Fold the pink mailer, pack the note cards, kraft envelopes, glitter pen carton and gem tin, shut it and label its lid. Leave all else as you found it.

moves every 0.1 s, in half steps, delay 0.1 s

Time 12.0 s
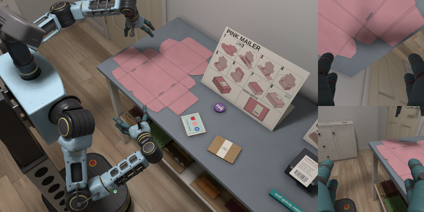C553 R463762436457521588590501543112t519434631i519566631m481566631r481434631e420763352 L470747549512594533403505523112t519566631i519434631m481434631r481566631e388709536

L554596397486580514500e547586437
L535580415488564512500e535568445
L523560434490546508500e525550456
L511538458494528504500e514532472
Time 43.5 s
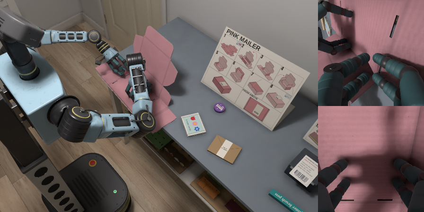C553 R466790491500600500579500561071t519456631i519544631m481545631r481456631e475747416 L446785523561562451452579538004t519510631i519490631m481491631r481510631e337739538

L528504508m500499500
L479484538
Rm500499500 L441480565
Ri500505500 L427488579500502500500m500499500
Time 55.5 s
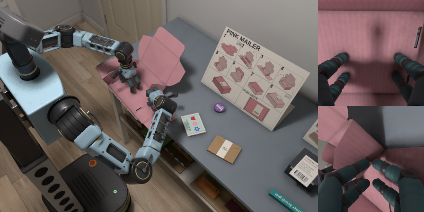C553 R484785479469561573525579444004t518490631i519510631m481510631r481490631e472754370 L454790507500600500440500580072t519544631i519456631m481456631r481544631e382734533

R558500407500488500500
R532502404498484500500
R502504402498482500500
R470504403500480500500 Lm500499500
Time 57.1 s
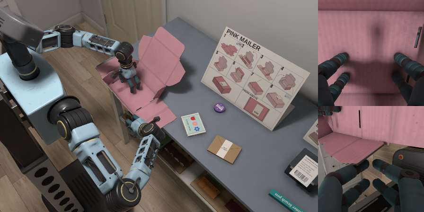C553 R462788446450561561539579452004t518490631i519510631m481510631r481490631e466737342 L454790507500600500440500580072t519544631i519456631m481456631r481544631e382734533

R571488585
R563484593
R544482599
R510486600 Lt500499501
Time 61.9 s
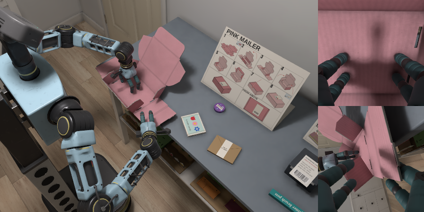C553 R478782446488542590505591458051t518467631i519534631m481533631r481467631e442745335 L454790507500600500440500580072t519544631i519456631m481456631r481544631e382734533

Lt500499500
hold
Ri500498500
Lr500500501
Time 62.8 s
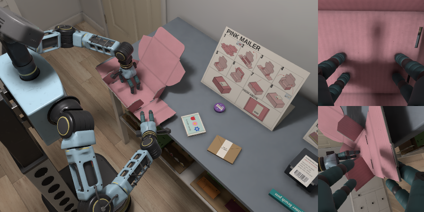C553 R478781446488542590505591458051t518467631i519534631m481533631r481467631e442745335 L454790506500600500439500580076t519545631i519452631m481456631r481545631e382734533

Li500499500m500501500
Lt500495500i500506501m500506500r500493500
R500498502t500501500m500499500r500501500 Lt500492500i500513501m500512500r500488500
R500484502502496500500 Lt500489499i500516500m500515499r500484499
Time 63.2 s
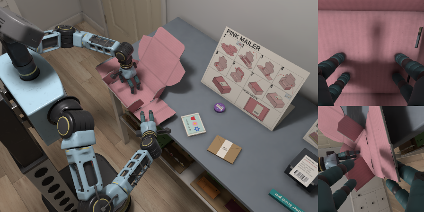C553 R478781446488542590505591458050t518467631i519533631m481533631r481467631e442744335 L454790506500600500439500580077t519545631i519451631m481457631r481544631e382734533

R498466502504494500500i500498500 Lt500490500i500515500m500513500r500486500
R496452504506492500500t500504500i500492499m500493499r500507499 Lt500496500i500513500m500507500r500492500
R492446508506492500500t500509498i500484497m500485497r500515497 Lt500500501i500509500m500500501r500496500
R490442512506492500500t500516496i500475493m500476493r500524493 Lt500502500i500505500m500498500r500498500
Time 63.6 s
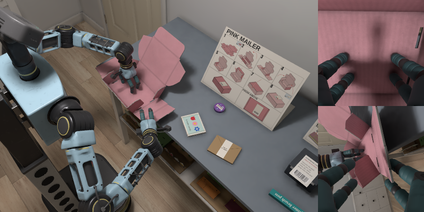C553 R478775446485540591507592461042t518471631i519529631m481527631r481473631e443744334 L454790506500600500439500579065t519539631i519457631m481464631r481540631e382734533

R486440518508490500500i500477493m500479493r500521493 Li500504500m500497500r500500501
R480440526508490502500t500496502i500506502m500508502r500492502 Lt500503501i500502501m500496501
R475442534508488502500t500492503i500514504m500514505r500486505 Li500501501m500495501r500501501
R469450540508486502500i500517505r500485505 Lt500504501r500502501
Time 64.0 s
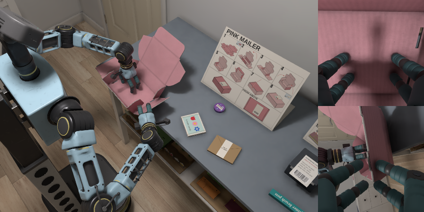C553 R475766448480536591508593465024t518478630i519518629m481516628r481484628e444743334 L454790506500600500439500579065t519539631i519458631m481464631r481540631e382734533

R465460545508482502500t500499501m500505502r500495502 Lm500494500r500502500
R461470549508480502500 Li500500501
R459478553508480502500t500501500 Lr500503500
R457486557508480504500i500499500 Li500499500
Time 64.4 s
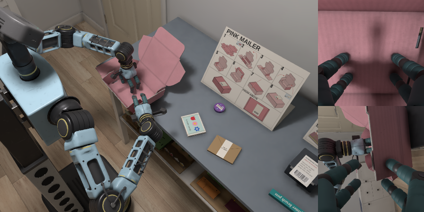C553 R470760455471532590510595469040t518475631i519531632m481525631r481475631e451743337 L454790506500600500439500579065t519539631i519458631m481460631r481540631e382734533

R455490559508482504500i500498500 Lm500498500
R455498559506488502500i500496500
R455504557i500496499e529518536
R465504543i500496499e522512526
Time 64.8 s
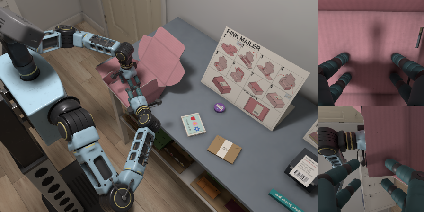C553 R462758464463528588511596474038t518475631i519529632m481525631r481475631e458746343 L454790506500600500439500579065t519539631i519458631m481459631r481540631e383734533

R482502524i500496499e512504514
R504498496i500496499e500494494 Lt500504500
R522496470t500499500m500501500r500499500
R539498449498506500500
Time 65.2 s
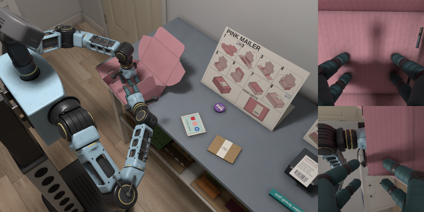C553 R460759467462528588511596475034t518475631i519526631m481525631r481475631e460747346 L454790506500600500439500579065t519539631i519458631m481459631r481540631e383734533

R549502437494512498500t500497500i500501500m500503500r500497500
R553512431490520498500t500498500i500502500
R553522433488526496500t500497500i500505500m500504500r500496500
R551538439488526496500
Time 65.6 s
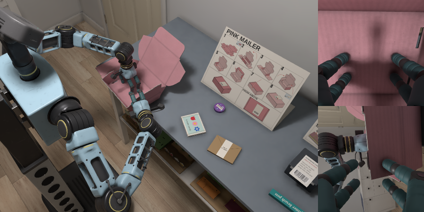C553 R469760455471532590510595470038t518472631i519527631m481528631r481472631e453742337 L454790506500600500439500579065t519539631i519458631m481459631r481540631e382734533

R545550447490522496500t500498500
R531544462492514498500
hold
R506512492
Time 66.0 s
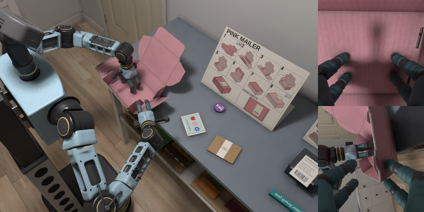C553 R475767448480536591508593465043t518471631i519529631m481530631r481470631e446741334 L454790506500600500439500579065t519539631i519458631m481459631r481540631e383734533

R502504498498502500500
hold
hold
R484498488
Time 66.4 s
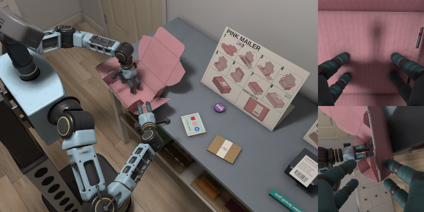C553 R476767448480536591508593464043t518470631i519529631m481530631r481470631e446741334 L454790506500600500439500579065t519539631i519458631m481459631r481540631e383734533

R468496471
R457494457
R453494455m500499500r500501500e412496483
R450498471e416508495
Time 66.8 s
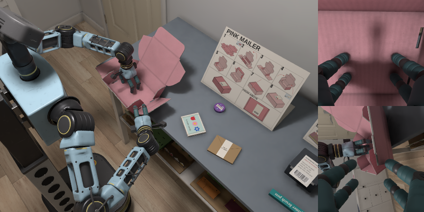C553 R470766442481536591508593464043t518470631i519529631m481530631r481470631e436740330 L454790506500600500439500579065t519539631i519458631m481459631r481540631e383734533

R446502491500496496500e428516505
R446506507502482482500e462518507
R446506513505466464500
R448506517507454452500
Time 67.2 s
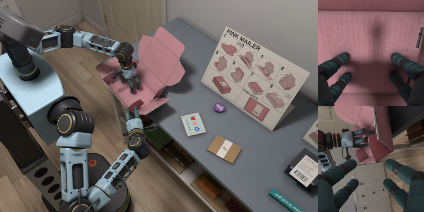C553 R462767441478537590514593466043t518470631i519529631m481529631r481471631e428742331 L454790506500600500439500579065t519539631i519458631m481459631r481540631e383734533

R450504523507448446500
R455504533507446444500
R465502543507446442500
R475500552507446442500
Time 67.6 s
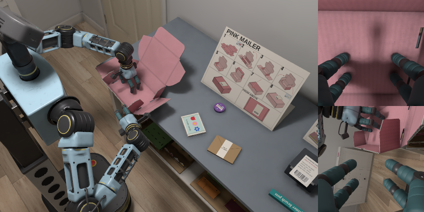C553 R454768445464543583554582481043t518470631i519529631m481529631r481471631e437744333 L454790506500600500439500579065t519539631i519458630m481459631r481540631e383734533

R481500556507446442500
R485498558507446442500
R489498558507448442500
R493500558509448442500
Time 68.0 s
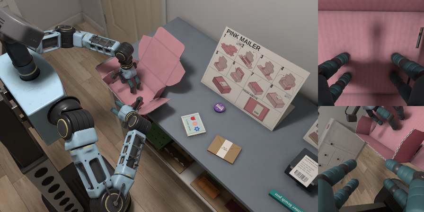C553 R451768453456552574577563502043t518470631i519529631m481529631r481471631e451745338 L454790506500600500439500579065t519539631i519458630m481459631r481540631e382734533

R497504560509448442500
R503508558509446442500
R509514556507446442500
R511520552507446442500
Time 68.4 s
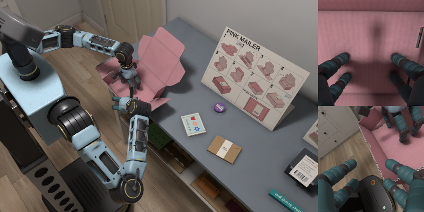C553 R450769462454563563589535529043t518470631i519529631m481528631r481471631e465748351 L454790506500600500439500579065t519539631i519458630m481459631r481540631e382734533

R509526550507448442500t500501500m500501500
R499534546507456450500
R489538540505466462500
R485536532502478476500
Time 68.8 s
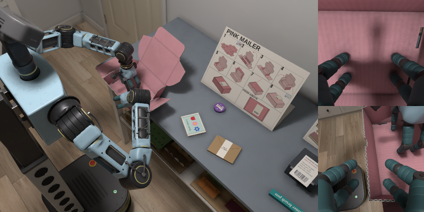C553 R452774469459574553583507555042t518471631i519529631m481528631r481471631e472752365 L454790506500600500439500579065t519539631i519458630m481459631r481540631e383734533

R482532526
R484530524
R486528522t500506500i500495500m500494500r500506500
R498520522t500503500i500497500m500496499r500505499
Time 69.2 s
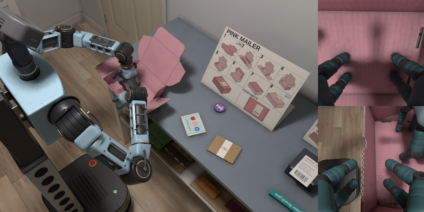C553 R449779473461577551579500561042t518471631i519529631m481529631r481471631e472755371 L454790506500600500439500579065t519539631i519458630m481459631r481540631e383734533

R510510522t500510498i500484497m500484496r500516496
R516504520t500509500i500491500m500491500r500509500
R516502516t500499501i500496501m500497501r500503501
R512500510t500496501i500498502m500499502r500501502
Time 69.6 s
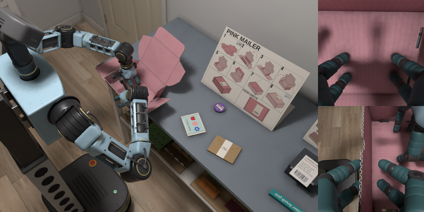C553 R450781476461577551579500561022t518480631i519518630m481517630r481483630e471756374 L454790506500600500439500579065t519539631i519458630m481459631r481540631e383734533

R506500506i500497501m500497501r500504501
Ri500495500r500501500
Ri500494500m500495500r500501499
Ri500494500m500495500r500500499
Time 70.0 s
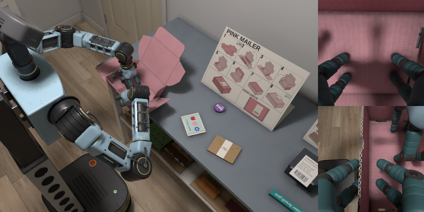C553 R452781477461577551580500561024t518476631i519516631m481515631r481481632e471756375 L454790506500600500439500579065t519539631i519458630m481459631r481540631e383734533

Ri500495500m500495500
Ri500494500m500495500
Ri500494500m500495500
Ri500494500m500495500
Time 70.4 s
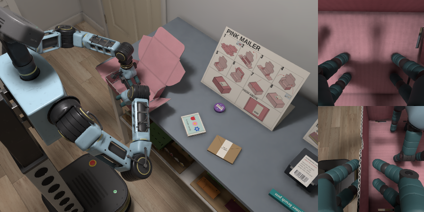C553 R452781477461577551580500561017t518476631i519509631m481510631r481480631e471756375 L454790506500600500439500579065t519539631i519458630m481459631r481540631e383734533

Rt500506498i500493497m500493497r500508497
Rt500517494i500480488m500480488r500524490
Rt500525489i500470476m500469477r500537479
Rt500523489i500471475m500471476r500536476
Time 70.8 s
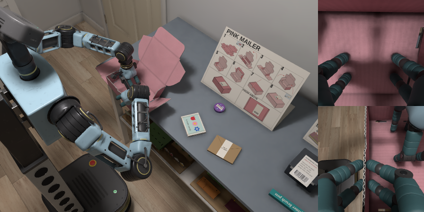C553 R451781477461577551580500561000t518485628i519498627m481499627r481486630e471756375 L454790506500600500439500579065t519539631i519458630m481459631r481540631e383734533

Rt500519491i500473478
Rm500473478
Rr500535477
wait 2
R506500506494500508500
R510500508488500516500
hold
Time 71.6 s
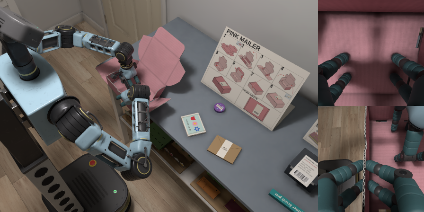C553 R452781478458576549579505561000t518485628i519498627m481499627r481487630e472756377 L454790506500600500439500579065t519539631i519458630m481459631r481540631e383734533

R506500506
R504500504498500504500
Ri500475479
hold
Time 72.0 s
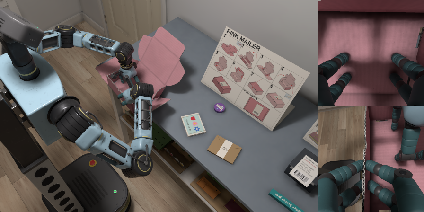C553 R452782478455576547579510561000t518485628i519498627m481499627r481487630e472756378 L454790506500600500439500579065t519539631i519458630m481459631r481540631e383734533

hold
R500498502 L494508504
R498498500500498500500 L494490504
R496498498500496500500 L496450504
R494498496 L494404506
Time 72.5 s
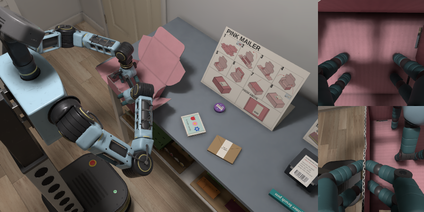C553 R452782478454576546578510561000t518485628i519498627m481499627r481487629e472756378 L454789507499600500439500579070t519543631i519457631m481458631r481542631e382733534

R490498494500496500500 L484378522t500501500i500499500m500498500r500502500
R490500492500496500500 L469384544t500494500i500506500m500507500r500494500
R494500496500496500500 L453412575t500497500i500505500m500505500r500496500
L444442595t500487499i500520498m500520498r500481498
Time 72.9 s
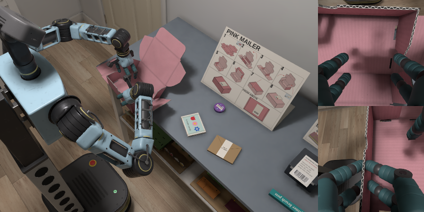C553 R451781477453576545577510563000t518485628i519498626m481499627r481487629e472756378 L450771513500600500439500579063t519540631i519460631m481461631r481540631e378726538

R498500500 L455470577t500495500i500505500m500505500r500495500
L471486546t500495500i500505500m500504500r500495500
Ri500476481r500535476 Lt500494499i500509499m500508499r500491499
Lt500484497i500523494m500523494r500476494
